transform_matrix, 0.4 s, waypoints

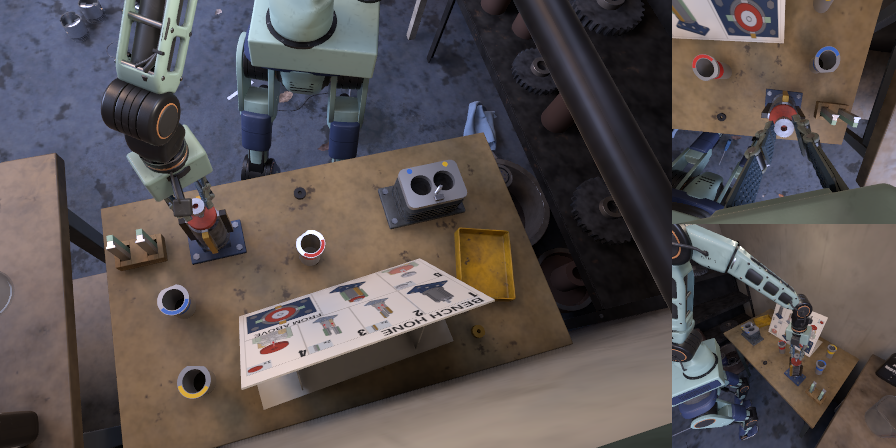R 465 -148 1020, 1 0 -100, 65 -76 1, 31. Base. Camera 755 72 1765, -35 4 -94, -7 100 7
matrix: 0.763 0.646 0.012 0.465 0.646 -0.763 -0.002 -0.148 0.008 0.009 -1.000 1.020; gripper: 0.031
base: 0.000 0.000 0.000

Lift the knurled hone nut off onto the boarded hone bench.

matrix: 0.862 0.508 0.013 0.492 0.508 -0.862 -0.004 -0.109 0.009 0.010 -1.000 1.015; gripper: 0.026
